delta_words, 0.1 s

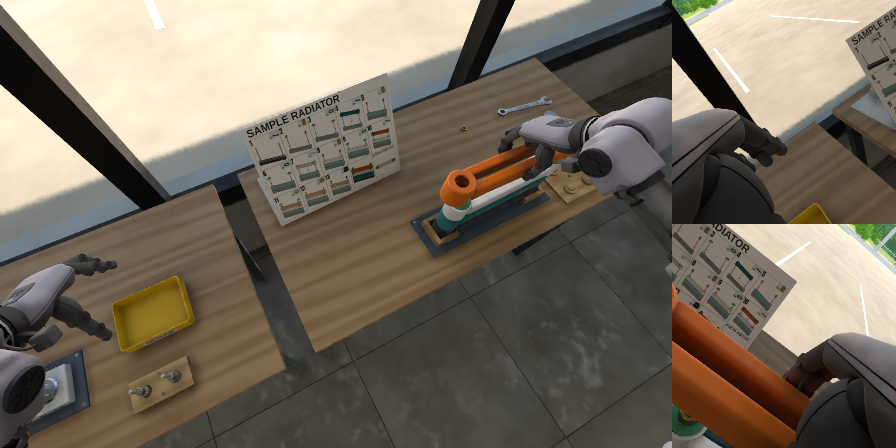R 377 556 409, 0 100 0, -44 0 90, 50, tips 15 14 124, 23 80 125, 5 79 125, -12 43 55, -28 40 50. L -383 538 123, 19 98 6, 30 0 -95, 96, tips 15 12 123, 26 -105 124, 5 -106 125, -16 -106 122, -40 -102 103. Base. Head -17 64. Camera 873, 0 90 44, 100 0 0

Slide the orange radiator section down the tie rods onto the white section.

R right 19 up 3 away 18 ccw 1 close 15t503532492i499483497m500484496r500500500l500499501 L away 1 B500500500 E500500
